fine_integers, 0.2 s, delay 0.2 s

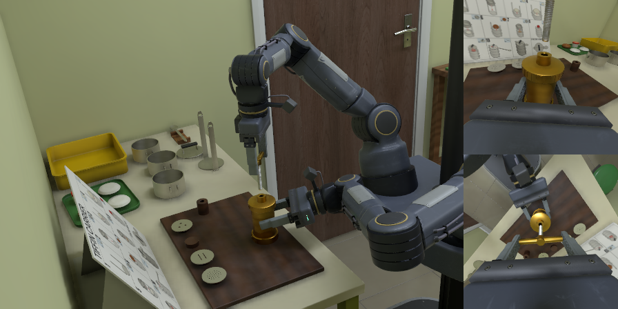R 485 -96 233, 0 0 -100, 65 76 0, 83. L 482 -96 74, 88 -41 -24, -42 -91 0, 57. Base. Camera 933 917 786, -32 -84 -43, -91 40 -10
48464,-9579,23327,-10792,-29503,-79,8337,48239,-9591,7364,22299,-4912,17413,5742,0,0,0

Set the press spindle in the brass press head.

48469,-9618,23031,-10824,-29491,-71,7319,48292,-9541,7092,22327,-4918,17379,4503,1,-2,1
